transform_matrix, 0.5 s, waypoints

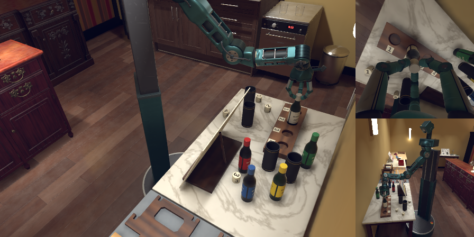R 558 -229 194, 8 -8 -99, -64 -77 1, 24, tips 0 -21 153, 17 10 152, -18 10 152. Base. Camera -140 -1142 946, 10 76 -64, 98 -19 -7
matrix: 0.761 -0.644 0.080 0.558 -0.638 -0.765 -0.083 -0.229 0.115 0.012 -0.993 0.194; gripper: 0.024; thumb: 0.000 -0.021 0.153; index: 0.017 0.010 0.152; middle: -0.018 0.010 0.152
base: 0.000 0.000 0.000

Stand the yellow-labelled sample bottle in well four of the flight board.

matrix: 0.622 -0.778 0.092 0.528 -0.769 -0.628 -0.116 -0.278 0.148 0.001 -0.989 0.258; gripper: 0.040; thumb: 0.000 -0.029 0.152; index: 0.024 0.014 0.152; middle: -0.024 0.014 0.153
